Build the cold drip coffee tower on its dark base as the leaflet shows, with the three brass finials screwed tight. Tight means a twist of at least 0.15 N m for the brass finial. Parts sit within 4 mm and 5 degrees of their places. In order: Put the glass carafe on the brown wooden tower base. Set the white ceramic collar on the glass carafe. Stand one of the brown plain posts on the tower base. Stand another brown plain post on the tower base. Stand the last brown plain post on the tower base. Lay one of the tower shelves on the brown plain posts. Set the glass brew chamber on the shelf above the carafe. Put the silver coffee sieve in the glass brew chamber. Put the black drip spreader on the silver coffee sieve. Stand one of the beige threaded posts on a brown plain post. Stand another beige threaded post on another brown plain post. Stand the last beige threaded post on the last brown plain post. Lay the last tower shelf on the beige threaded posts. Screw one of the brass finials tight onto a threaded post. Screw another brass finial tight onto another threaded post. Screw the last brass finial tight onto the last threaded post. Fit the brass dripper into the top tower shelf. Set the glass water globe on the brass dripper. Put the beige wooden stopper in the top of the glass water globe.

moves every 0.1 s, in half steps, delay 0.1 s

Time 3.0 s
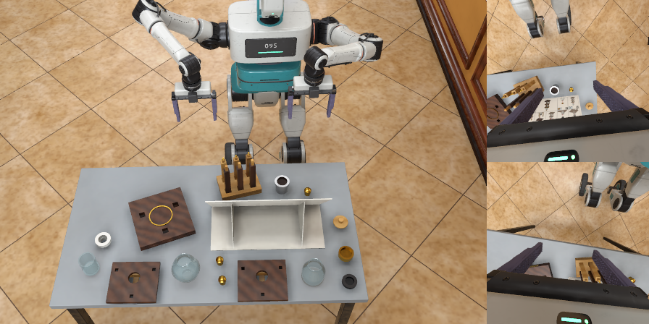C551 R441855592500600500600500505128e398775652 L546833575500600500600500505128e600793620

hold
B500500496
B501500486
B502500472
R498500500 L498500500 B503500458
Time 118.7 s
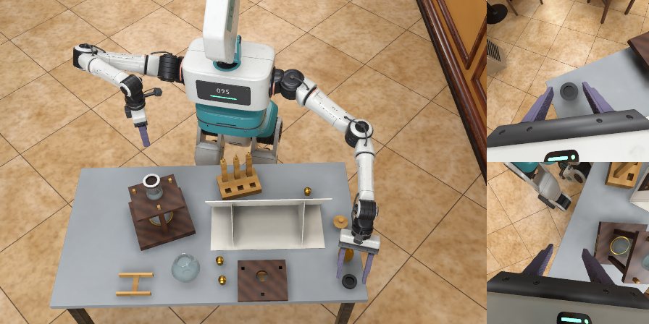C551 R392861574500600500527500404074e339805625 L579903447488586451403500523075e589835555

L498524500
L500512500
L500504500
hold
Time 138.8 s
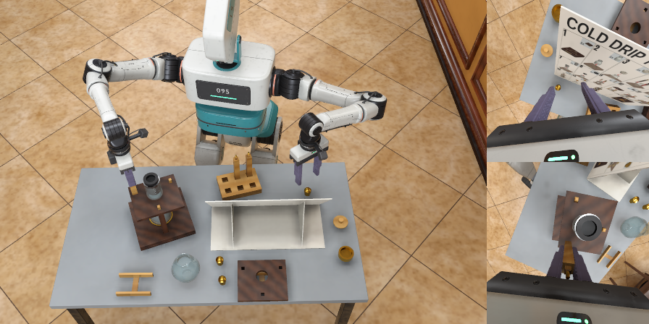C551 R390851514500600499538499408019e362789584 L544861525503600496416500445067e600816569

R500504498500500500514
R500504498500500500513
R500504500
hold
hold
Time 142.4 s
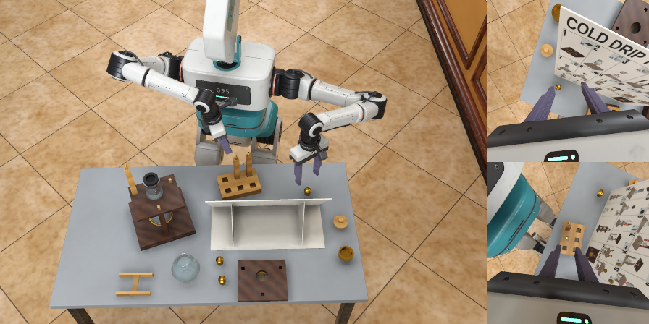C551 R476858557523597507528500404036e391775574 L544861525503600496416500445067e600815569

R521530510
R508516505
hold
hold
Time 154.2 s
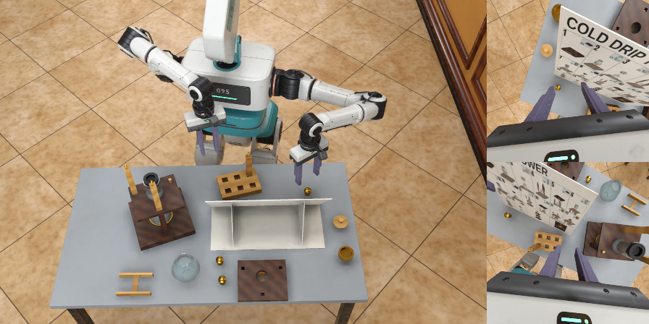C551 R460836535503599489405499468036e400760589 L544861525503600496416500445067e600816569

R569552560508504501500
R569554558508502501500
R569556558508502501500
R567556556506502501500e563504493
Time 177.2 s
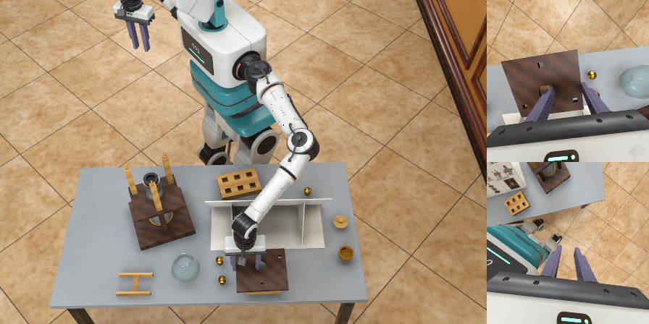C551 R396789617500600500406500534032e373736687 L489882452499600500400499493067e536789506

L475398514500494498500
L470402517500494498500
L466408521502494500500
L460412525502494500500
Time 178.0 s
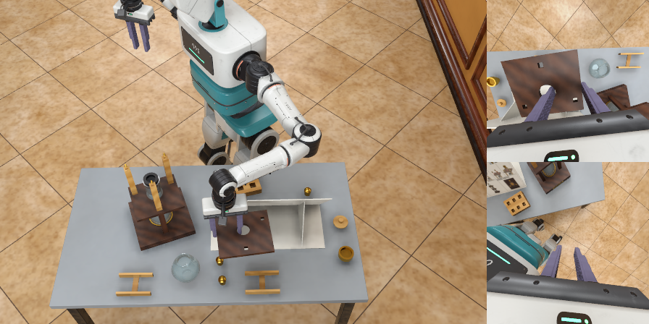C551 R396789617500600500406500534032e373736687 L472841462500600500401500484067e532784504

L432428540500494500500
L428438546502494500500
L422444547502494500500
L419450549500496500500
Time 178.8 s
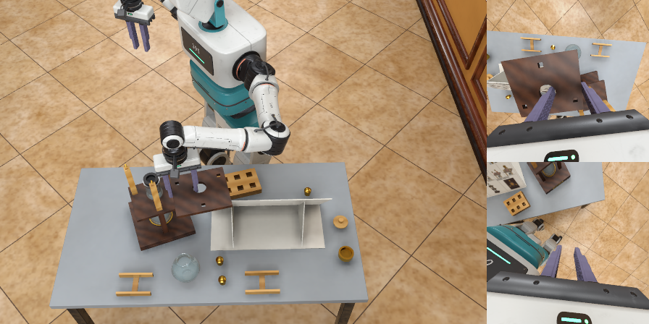C551 R396789617500600500406500534032e373736687 L440817482500600500403500476067e508775499

L413468555500494500500e423458511
L411472554500494500500e420462517
L411480554500494500500e421458525
L417490549500496500500
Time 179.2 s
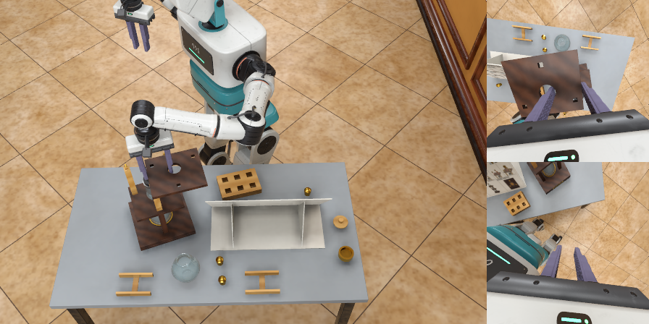C551 R396789617500600500406500534032e373736687 L420810494501600500404501471067e491765501

L426498546500496502500
L436512539500496502500
L447524533500496500500
L460538525
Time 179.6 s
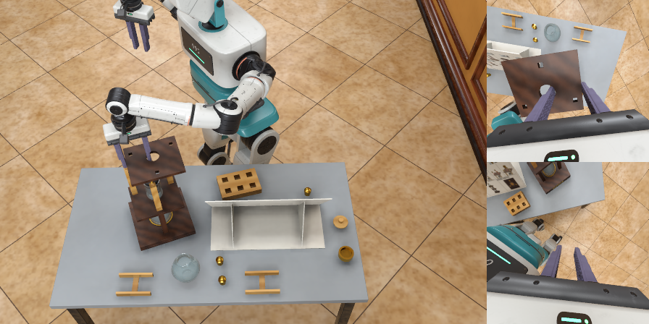C551 R396789617500600500406500534032e373736687 L401811505501600500406501467067e473762507

L470548517500498500500
L483544511500498500500
L493534505500498500500
L500518502
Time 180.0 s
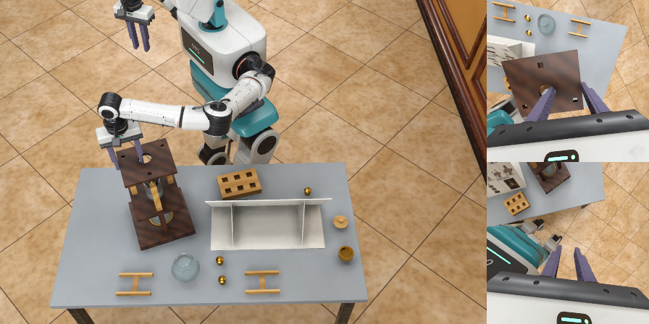C551 R396789617500600500406500534032e373736687 L396820508501600500406501465067e469765508

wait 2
L500498500
hold
L500500500
L500504500
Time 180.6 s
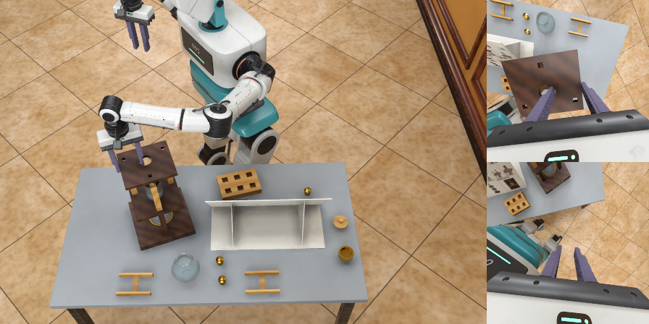C551 R396789617500600500406500534032e373736687 L396822509500600500406500465067e470766507

L500506500
L502504498
L502506498
L500508500
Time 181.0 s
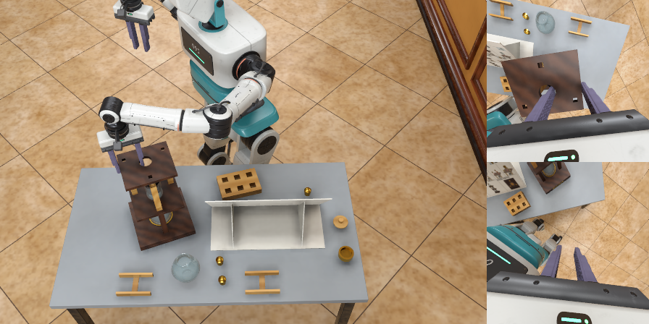C551 R396789617500600500406500534032e373736687 L396823508500600500406500465067e470767507

L500510502
L500510502
L502510500
L502510500
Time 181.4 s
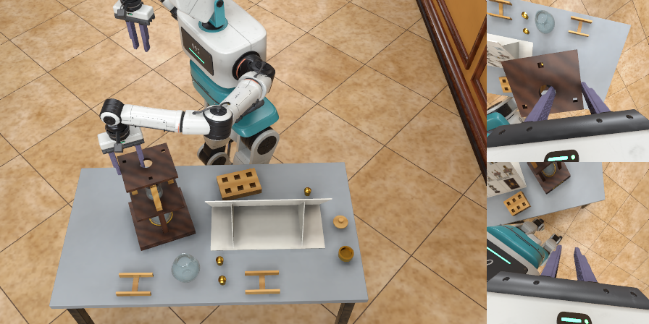C551 R396789617500600500406500534032e373736687 L396826508500600500406500465067e470768507

L500510500
L500510500
L500510500
L500508500
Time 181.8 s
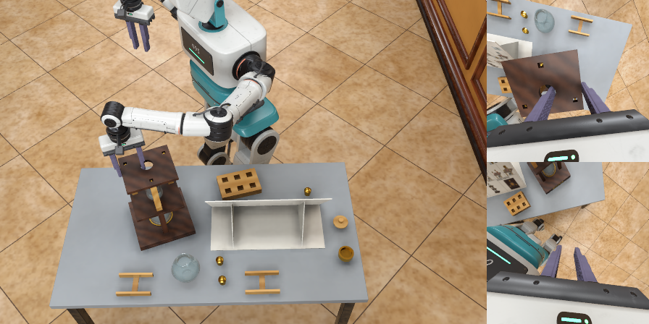C551 R396789617500600500406500534032e373736687 L396828508500600500406500465067e470769506

L500508500
L500510500
L500510500
L500510500
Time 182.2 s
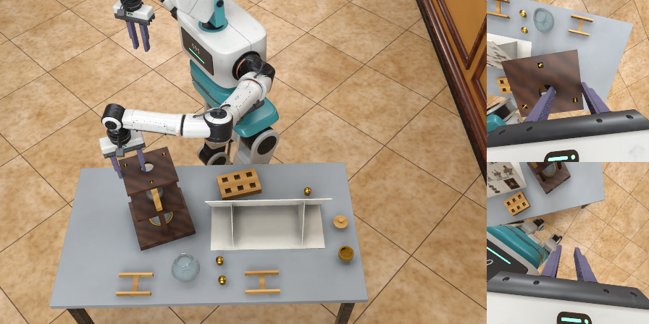C551 R396789617500600500406500534032e373736687 L396831508500600500406500465067e470770506

hold
hold
L502504500500500500519
hold
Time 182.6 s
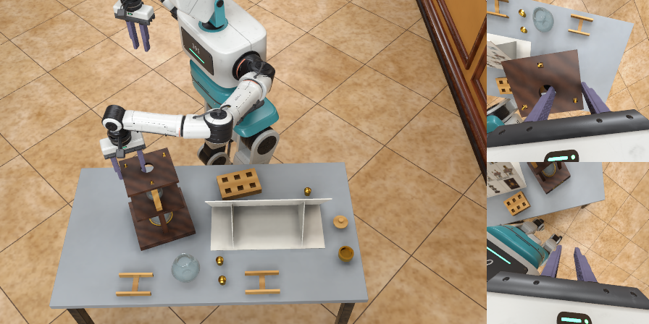C551 R396789617500600500406500534032e373736687 L396831508500600500406500465067e471770506

hold
hold
hold
hold
L500480500
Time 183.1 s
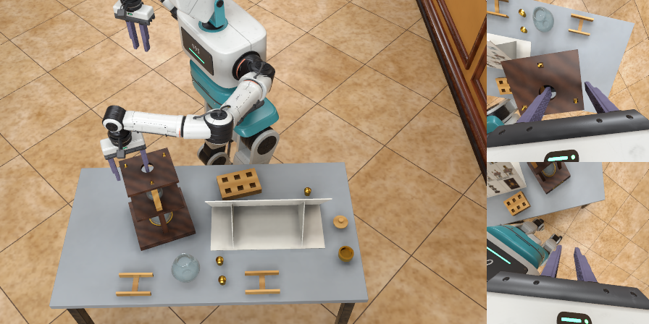C551 R396789617500600500406500534032e373736687 L396832508500600500406500465086e471771506

L500458500
L502440500
L506432497500502500462
L521436488500504500500
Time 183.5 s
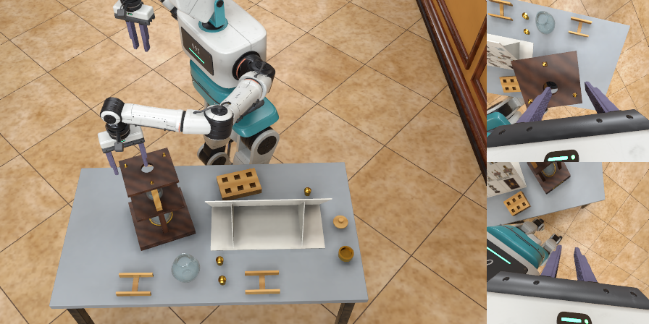C551 R396789617500600500406500534032e373736687 L396820508500600500406500465086e471766507

L538446477500504500500
L555464467500504500500
L568482460500506498500
L578496453500506498500
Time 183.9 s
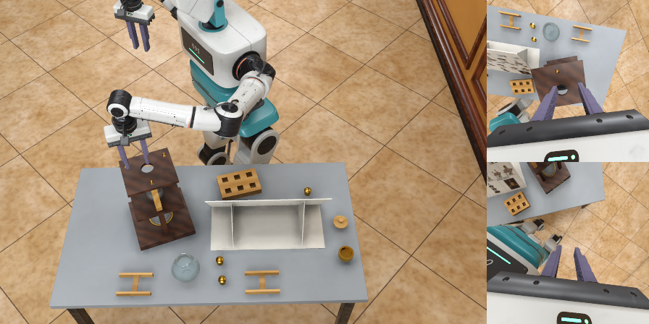C551 R396789617500600500406500534032e373736687 L408811501500600500405500469048e481763504

L587508449500506500500e582508479
L589518448500508500500
L587524449500508498500
L583530451500506498500
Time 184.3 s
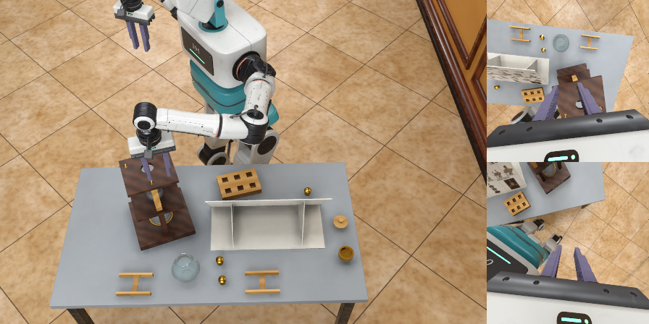C551 R396789617500600500406500534032e373736687 L427815490500600500403500475048e499767500

L578536455500506498500
L574542458500506498500
L568550460500506500500
L559556463500506500500
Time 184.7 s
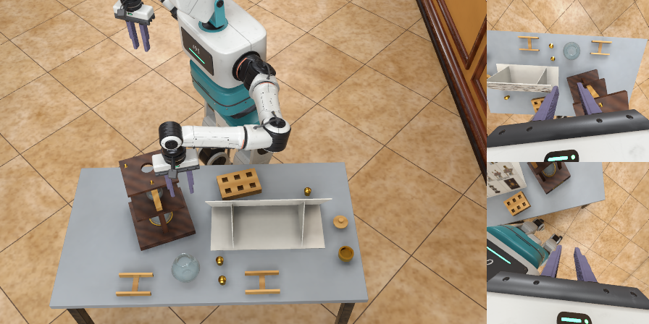C551 R396789617500600500406500534032e373736687 L442822481500600500402500479048e511772500

L553560469500506498500
L547566472500506498500
L542574476500506500500
L540584477500506500500
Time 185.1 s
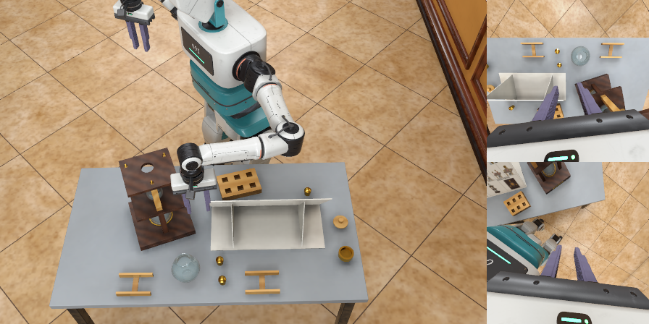C551 R396789617500600500406500534032e373736687 L454837474500600500401500483048e522779501

L536590479500506500500
L532596483500506500500
L525598484498506500500
L519600488498506502500e506512505
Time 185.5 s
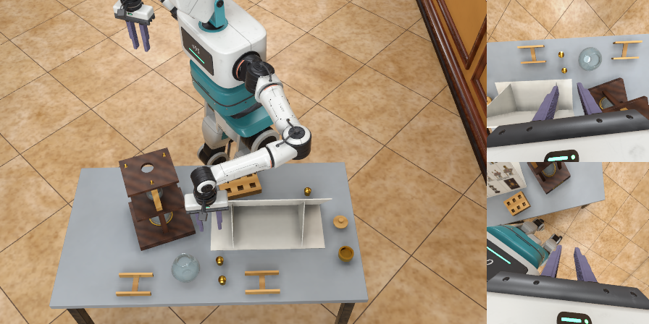C551 R396789617500600500406500534032e373736687 L462861470501600501401501489048e529786503

L517602489500508502500e498512498
L513602491500508500500e488514495
L508600495498506500500e482518494
L506592497498506502500e480518494
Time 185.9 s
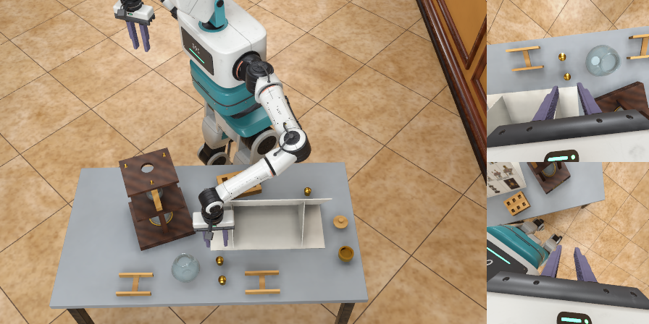C551 R396789617500600500406500534032e373736687 L465884468501600501400501494048e526789502

L504582498
L502560500500502500500
L500538500500502500500
L500516500
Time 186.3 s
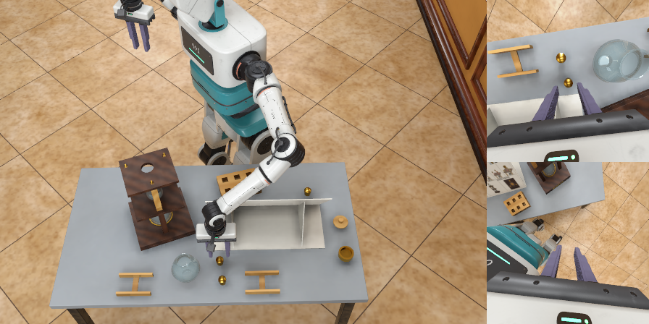C551 R396789617500600500406500534032e373736687 L466897468501600501400501497048e522792501

hold
L500500500
hold
L498502500
L498512500
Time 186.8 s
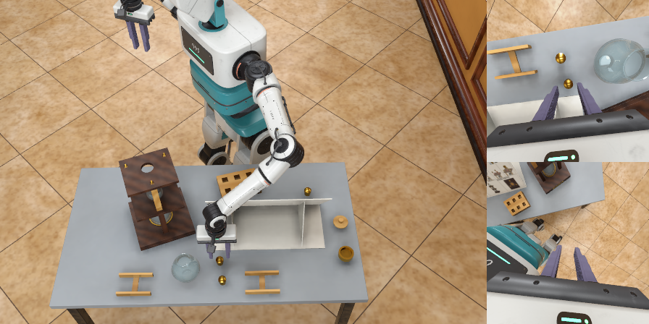C551 R396789617500600500406500534032e373736687 L466898468500600500400500497048e522793500

L498526500500502500500
L498538500
L498544498
L500538498
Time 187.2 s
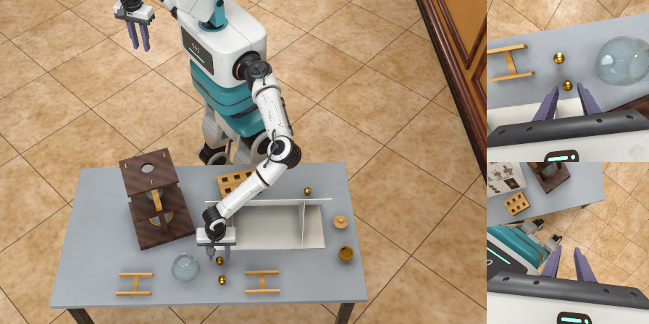C551 R396789617500600500406500534032e373736687 L465904468500600501400500498048e519795500

L500524500
L500512500498500502500
hold
hold
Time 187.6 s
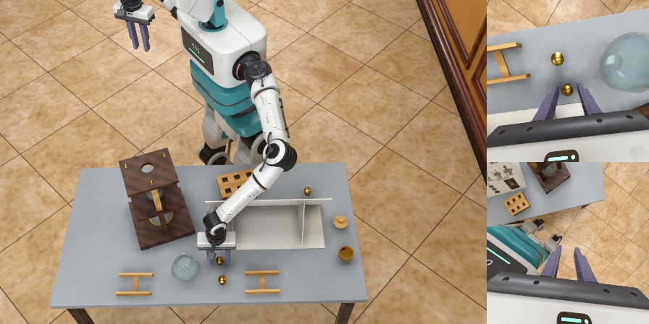C551 R396789617500600500406500534032e373736687 L465910468500600500400500498048e516797500

hold
L500500500500500500460
L500500500500500500460
L500500500500500500460
hold
L500500500500500500471
